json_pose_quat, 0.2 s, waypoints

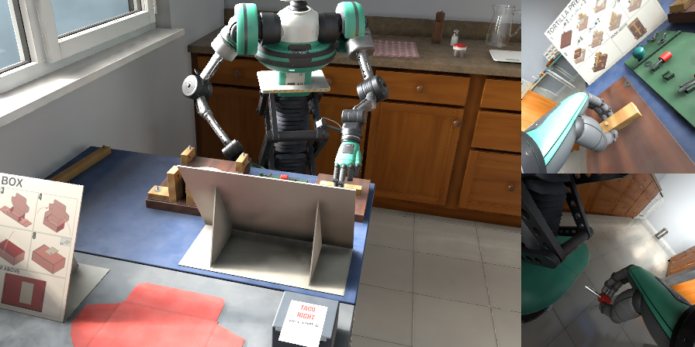R 293 -173 571, 0 0 -100, -4 100 0, 14, tips 15 33 124, 24 62 125, 6 62 125, -10 43 56, -22 42 51. L 676 42 794, 10 -2 -99, -92 37 -10, 20, tips 16 -30 124, 24 -65 125, 8 -65 125, -10 -43 55, -22 -42 50. Base. Camera 1994 -347 1542, -88 9 -46, 10 99 0
{"right": {"position": [0.293, -0.173, 0.571], "rotation": [0.000, -0.020, 1.000, 0.000], "gripper": 0.014, "thumb": [0.015, 0.033, 0.124], "index": [0.024, 0.062, 0.125], "middle": [0.006, 0.062, 0.125], "ring": [-0.010, 0.043, 0.056], "little": [-0.022, 0.042, 0.051]}, "left": {"position": [0.676, 0.042, 0.794], "rotation": [0.036, -0.560, 0.827, -0.036], "gripper": 0.020, "thumb": [0.016, -0.030, 0.124], "index": [0.024, -0.065, 0.125], "middle": [0.008, -0.065, 0.125], "ring": [-0.010, -0.043, 0.055], "little": [-0.022, -0.042, 0.050]}, "base": [0.000, 0.000, 0.000]}

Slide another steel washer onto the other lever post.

{"right": {"position": [0.292, -0.174, 0.582], "rotation": [0.005, -0.020, 1.000, -0.002], "gripper": 0.000, "thumb": [0.017, 0.049, 0.119], "index": [0.023, 0.055, 0.123], "middle": [0.006, 0.053, 0.121]}, "left": {"position": [0.677, 0.041, 0.793], "rotation": [0.033, -0.560, 0.827, -0.044], "gripper": 0.006, "thumb": [0.017, -0.040, 0.121], "index": [0.023, -0.060, 0.124], "middle": [0.007, -0.059, 0.123], "ring": [-0.010, -0.042, 0.056]}}
